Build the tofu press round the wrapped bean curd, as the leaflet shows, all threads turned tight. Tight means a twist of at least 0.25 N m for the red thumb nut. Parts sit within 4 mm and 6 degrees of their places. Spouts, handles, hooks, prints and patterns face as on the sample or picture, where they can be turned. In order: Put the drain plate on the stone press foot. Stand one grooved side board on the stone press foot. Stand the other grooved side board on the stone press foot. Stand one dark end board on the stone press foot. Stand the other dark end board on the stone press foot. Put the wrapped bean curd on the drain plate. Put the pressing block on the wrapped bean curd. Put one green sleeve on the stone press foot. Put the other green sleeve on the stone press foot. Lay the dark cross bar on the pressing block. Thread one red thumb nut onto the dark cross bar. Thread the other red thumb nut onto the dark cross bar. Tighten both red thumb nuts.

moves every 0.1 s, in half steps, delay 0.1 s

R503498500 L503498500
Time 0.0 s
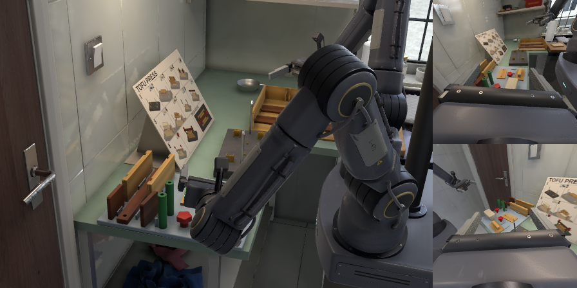C527 R554626604421516441441506581110e621553599 L504637486498511599598519500110e549565432

B502495496
B506483487
B511468477
B513458470
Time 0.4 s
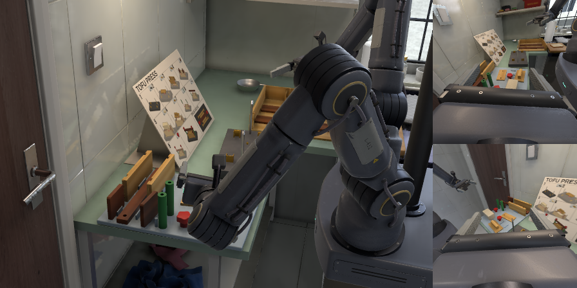C527 R556626609420516443443506582110e622553601 L503637492500511599598519498110e548565435

L501498508 B513458470
B511467476
B506483488
hold
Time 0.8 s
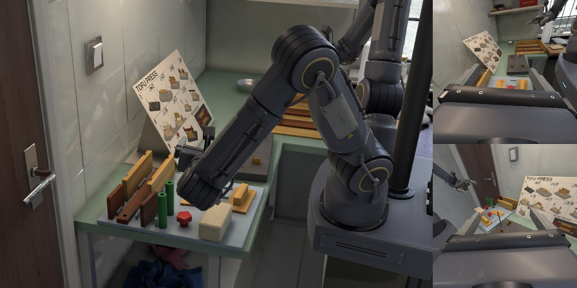C527 R563627632415516449449507586110e629553618 L502637519508512599598519490110e541565458

hold
hold
hold
hold
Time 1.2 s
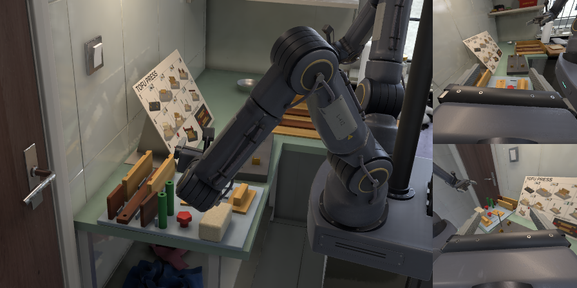C527 R563626631415516449449506586110e629553619 L501637518508511599598519490110e541565459

hold
hold
R496496492503498500461
R487496484505496497500
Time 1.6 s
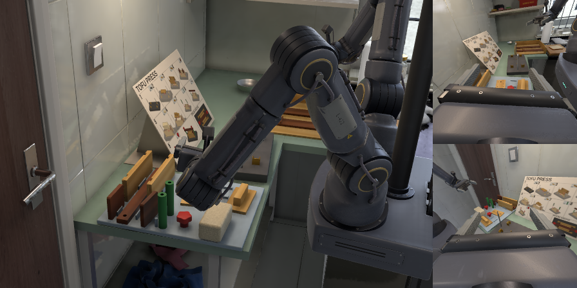C527 R563626631415516449449506586110e629553619 L501637518508511599598519490110e541565460

R469504468511494493500
R453516453517490491500
R440528437522486489500
R431538430526484487500
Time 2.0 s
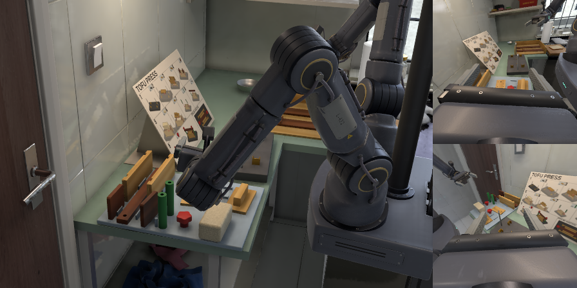C527 R555628623420525446444501583076e629552616 L501637518508511599598519490110e541565460

R426546426527482486500
R426548423527480486500
R429548426525480484500
R426550426527480486500
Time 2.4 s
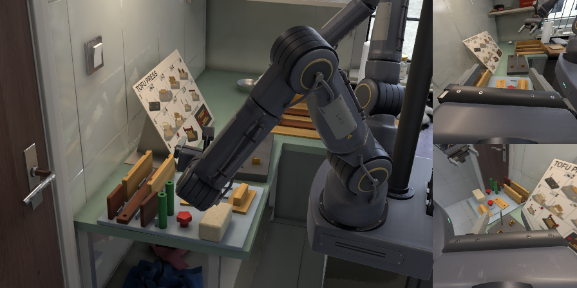C527 R539638608431544442433493574071e627553619 L501637518508511599598519490110e541565460

R426550426526478487500
R426552426524476486500
R429552428522478485500
R428554427522476485500
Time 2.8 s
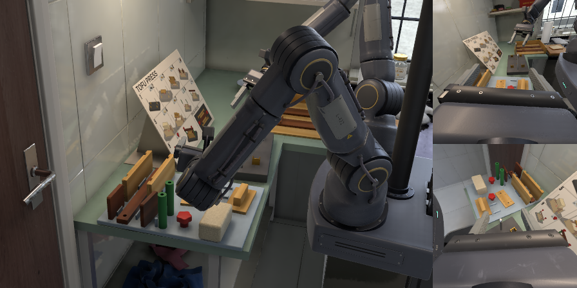C527 R523649593447560441421489560071e614558630 L501637518508511599598519490110e541565460

R429556428521476486500
R432558431521474486500
R432562431521474486500
R437564435520474488500
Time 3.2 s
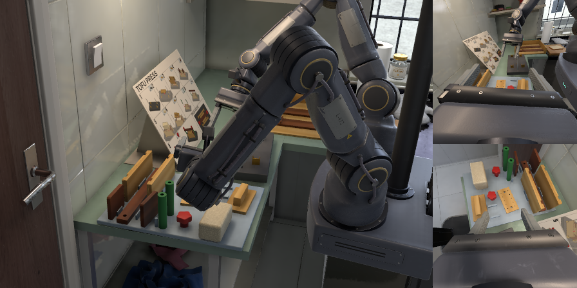C527 R508661578465574443410490543071e588565629 L501637518508511599598519490110e541565460

R442572438518474486500
R447576445517474485500
R460574458513476487500
R474566472510480490500
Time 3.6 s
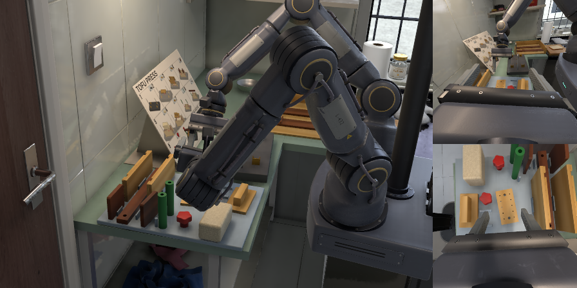C527 R495678565486584448402497522071e559577613 L501637518508511599598519490110e541565460

R488552486508486493500
R498532496505492497500
R502514501
R502504501
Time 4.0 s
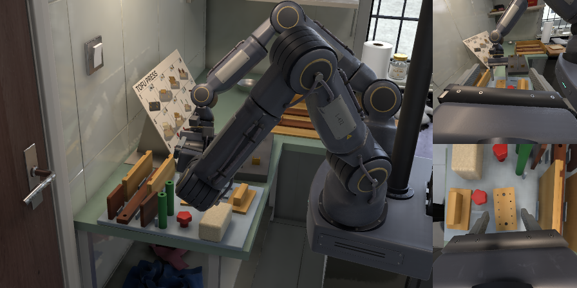C527 R493686563493587451401500514071e553583609 L501637518508511599598519490110e541565460

hold
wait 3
R504496501
hold
hold
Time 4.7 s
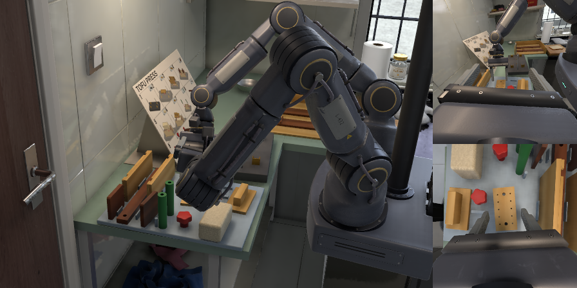C527 R493686563493587451401500514071e553583609 L501637518508511599598519490110e541565459

R503498502
hold
hold
R501508496
R500518490
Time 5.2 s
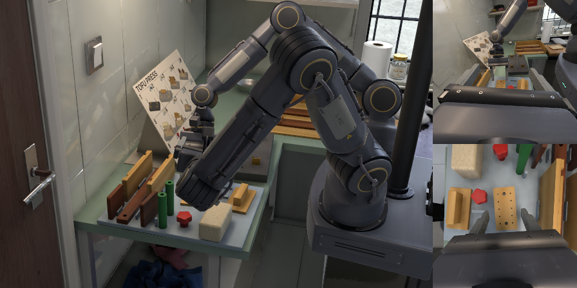C527 R493686563493587451401500514071e553583609 L501637518508511599598519490110e541565459

R500530484
R499534482
R501534483
R500522487500500500484
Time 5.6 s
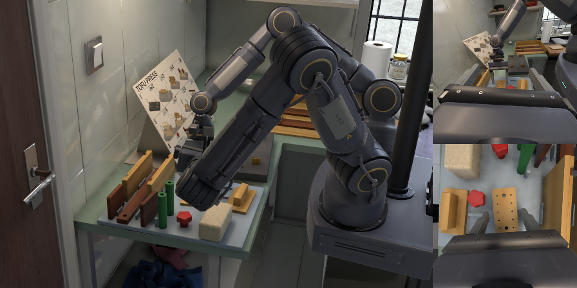C527 R492693560493587451401500514071e549588607 L501637518508511599598519490110e541565459

R501512493
hold
hold
hold
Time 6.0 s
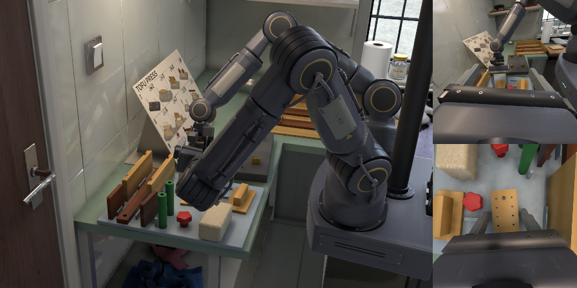C527 R492695558493587451401500514068e548589606 L501637518508511599598519490110e541565459

hold
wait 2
R502488501
R502472501
R503444502
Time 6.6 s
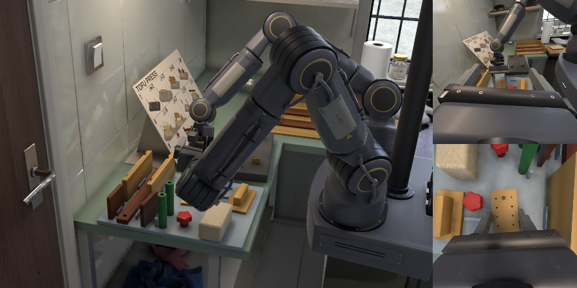C527 R492695558493587451401500514058e549589606 L501637518508511599598519490110e541565459

R508424506
R515406520e546446516
R524398537
R536406557
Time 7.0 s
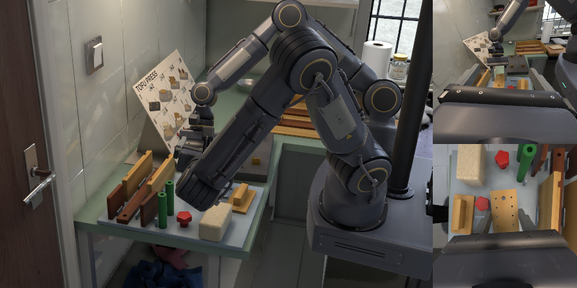C527 R493680560493587451401500515058e555579607 L501637518508511599598519490110e541565459

R544416570
R551430581
R553442585500500500500
R558450592
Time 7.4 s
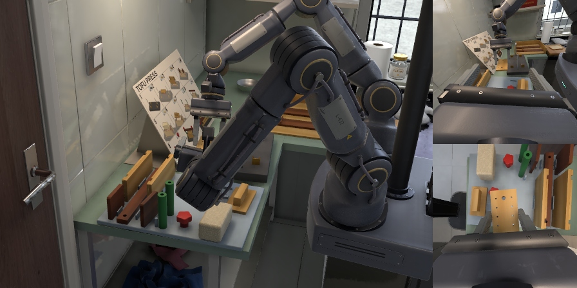C527 R502663573493587451401500515058e570568614 L501637518508511599598519490110e541565460

R558456594
R558466594
R559476596
R561490600501502498500
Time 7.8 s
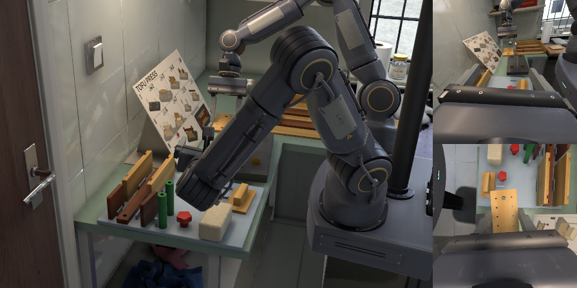C527 R515653595492587451401500515058e588561623 L501637518508511599598519490110e541565460

R561508597
R554536586
R546560574
R535584556
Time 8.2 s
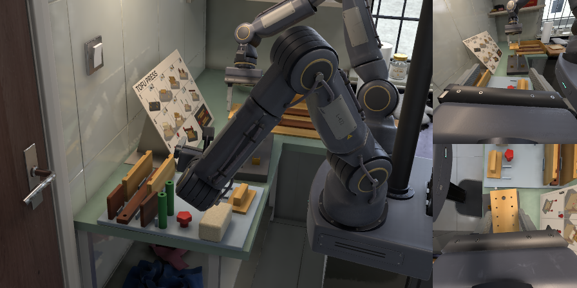C527 R527657614492587451401500516058e593562628 L502637518508511599598519490110e541565460

R526600541
R515598522
R510586510500502500500
R503560502
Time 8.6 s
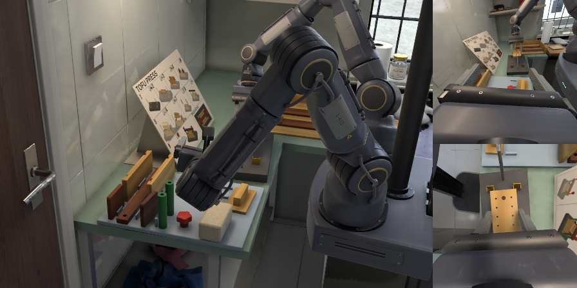C527 R531675621493587451401500516058e588568634 L501637518508511599598519490110e541565460

R503538500
R500518500
R500510500
hold
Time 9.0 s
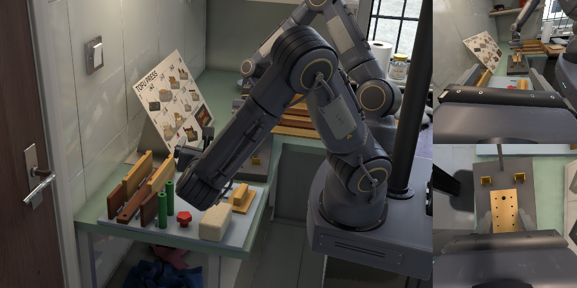C527 R531684621492587451401500516058e584573637 L501637518508511599598519490110e541565460

R503500500
hold
hold
R501504498
R501510498
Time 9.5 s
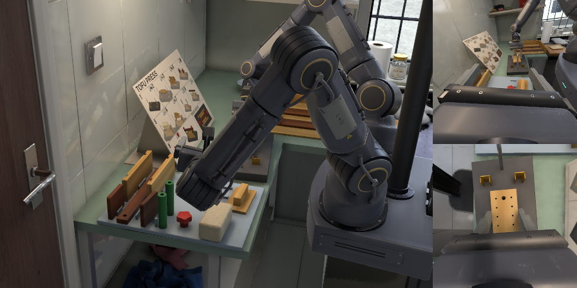C527 R531685621492587451401500516058e583573637 L501637518508511599598519490110e541565460

R501516498
R501518498
R501518498
R503514500
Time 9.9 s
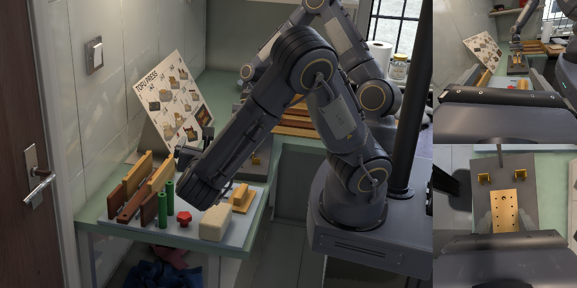C527 R531689621492587451401500516058e581575638 L501637518508511599598519490110e541565460

hold
R502502501
hold
hold
R501500498500500500516
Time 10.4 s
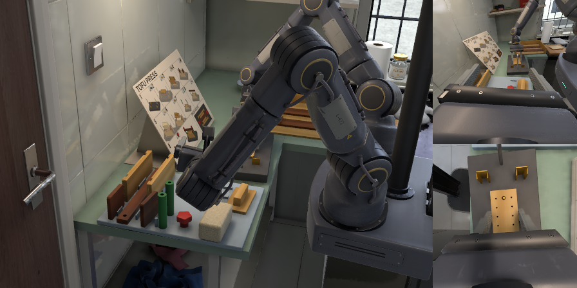C527 R531690621492587451401500516058e581576639 L501637518508511599598519490110e541565460

hold
hold
hold
R502498501
hold
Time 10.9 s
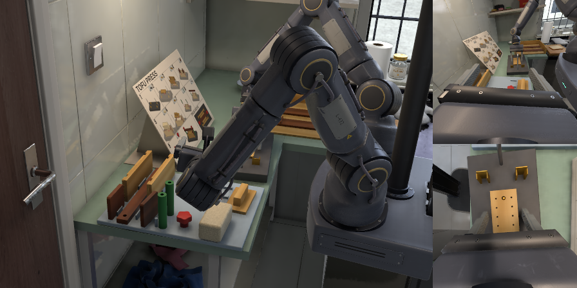C527 R531690621492587451401500516074e581576639 L501637518508511599598519490110e541565460

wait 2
R503488500
R500478497
R490470490502500501500
R479470478503502500462
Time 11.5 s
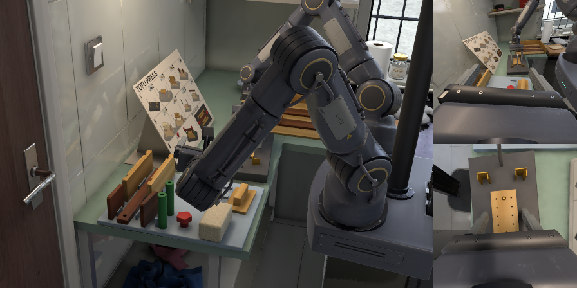C527 R531688621492587451401500516074e582575638 L501637518508511599598519490110e541565460

R459470462504502498500
R440470447506502499500
R425470433506504499500
R422474431506504499500
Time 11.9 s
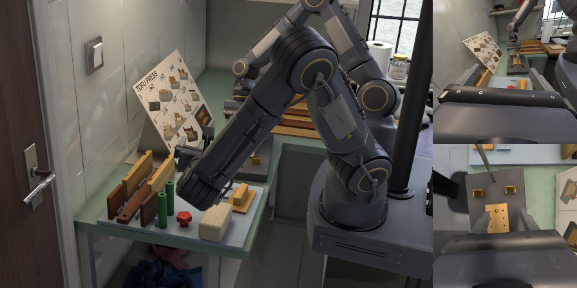C527 R523682614492588454402501517060e579572632 L501637518508511599598519490110e541565460

R419476428506504499500
R419480431507504501500
R419480428507504501500e450514450
R419482428506504499500
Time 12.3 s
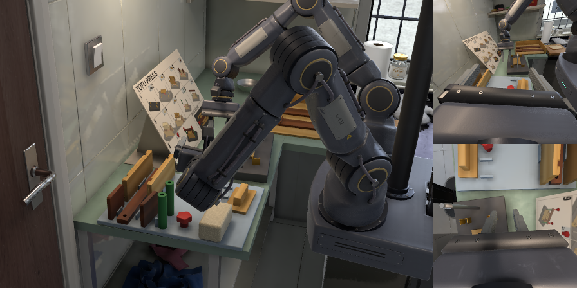C527 R505677599492591458402501520036e569572621 L501637518508511599598519490110e541565460

R418482427506504499500
R418484427507504501500
R419486428507504501500
R423490434506504499500
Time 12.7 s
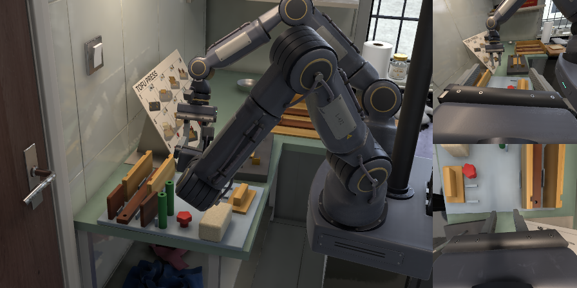C527 R485674582492593464403500523036e556578606 L501637518508511599598519490110e541565460

R429496438506504499500
R440500447504504501500
R460506463504502501500
R478510483
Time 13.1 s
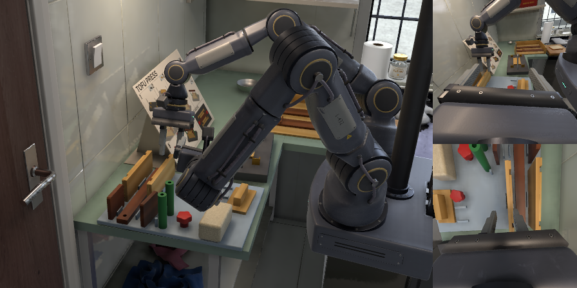C527 R472673571492594467403501526036e549585597 L501637518508511599598519490110e541565460

R492508494
hold
hold
hold
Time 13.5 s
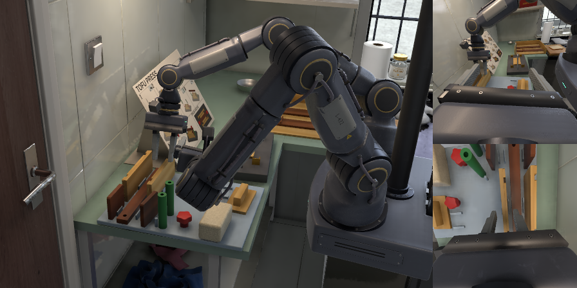C527 R469675569492595468403500526036e546589594 L501637518508511599598519490110e541565460

R501510498
R501522496
R500538490
R498544486
R499542489
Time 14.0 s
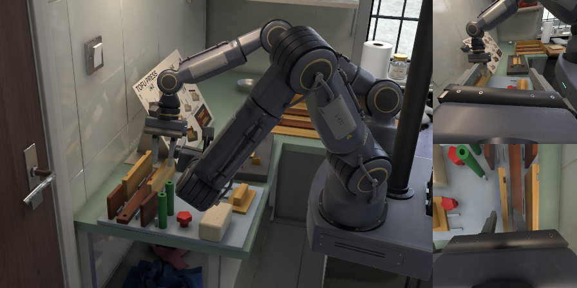C527 R469679568492594468403500526036e545591593 L501637518508511599598519490110e541565460

R499530492500502500474
R501516496
R501504498
hold
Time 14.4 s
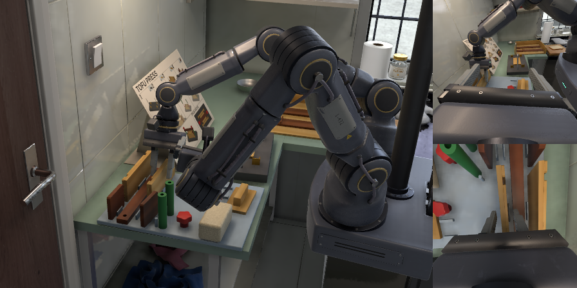C527 R468686565492595469404500527036e543595592 L501637518508511599598519490110e541565460

hold
hold
hold
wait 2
R504488501
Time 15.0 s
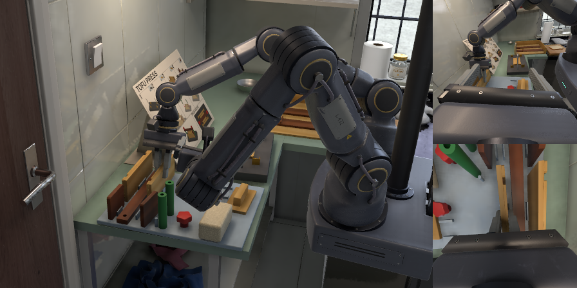C527 R468686565491595469404500527014e543595592 L501637518508511599598519490110e541565460

R504476501499498502500
R503460500499490502500
R504450501500478500500
R506450502500470500500
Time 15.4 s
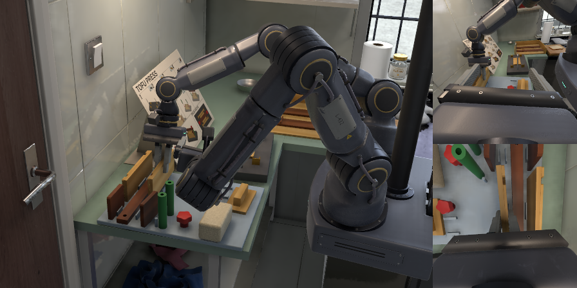C527 R468681565493594468402500522014e544593592 L501637518508511599598519490110e541565460

R506452502500464500500 L502500501500500500460
R508454503500462500500 L497504508497500500460
R509456505500460500500 L488508516493500499460
R511458509500460500500 L474518530486502499460
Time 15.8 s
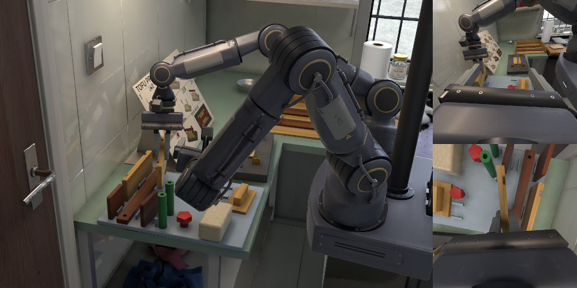C527 R469670566502594467400500492014e543594593 L500638519508513599598519490094e540566460

R513458510500460500500 L459530542479502501460
R516460512500462500500 L447542555472504500460
R519458515500462500500 L436548564466504498466
R521460519500462500500 L430550569463502499500
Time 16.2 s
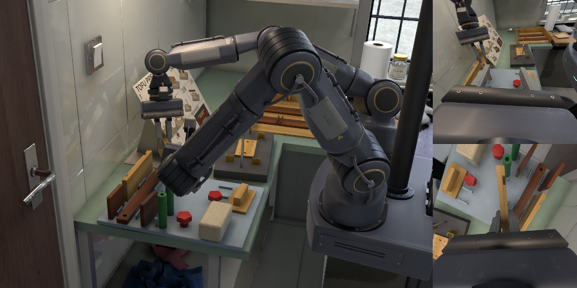C527 R471663568510594469405500468014e543595593 L491645528510529595597517484058e536567463

R524464521500460500500 L428552568464502500500
R527470524500460500500 L429552567464502500500
R529472528500460500500 L427554567463502499500
R532476530500462500500 L425552568462502500500
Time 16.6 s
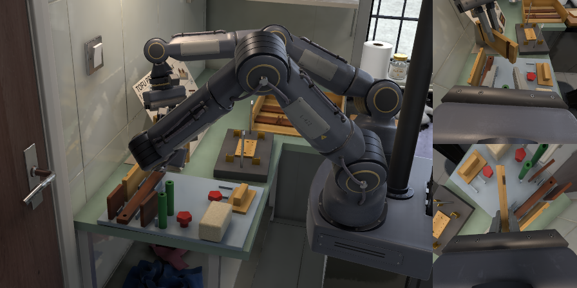C527 R476656572519595473418500442014e543595593 L475656542513552585597511478036e525572474

R534482532500462500500 L427552567462502500500
R535488533500460500500 L429550567463502501500
R534492535500460500500 L432548563464500500500
R534496535500462500500 L439542554469500501500
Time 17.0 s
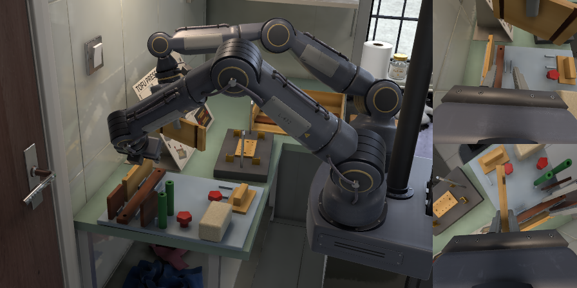C527 R482653579525595479438499421014e545591596 L460667556515572568597504474036e515580492

R534498535500462500500 L451534543473500502500
R535500533500462500500 L468522528483500502500
R535502533501460498500 L481514518489500501500
R534504535501460498500 L492506507
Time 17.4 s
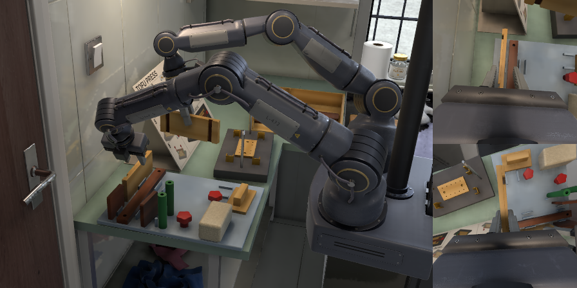C527 R489653586530594487462499407014e549586599 L450674565515582555596500474036e509591508

R531504535500462500500
R531504535500462500500
R533504536500460500500
R532504533500460500500 L502498501
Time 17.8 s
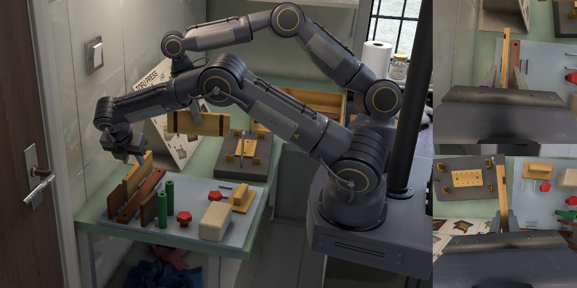C527 R495654593533594496490499401014e552582602 L450674565515583554596500474036e509593510

R531502535502462501500
R531502535502462501500
R530502534500462500500
R531504535500460500500
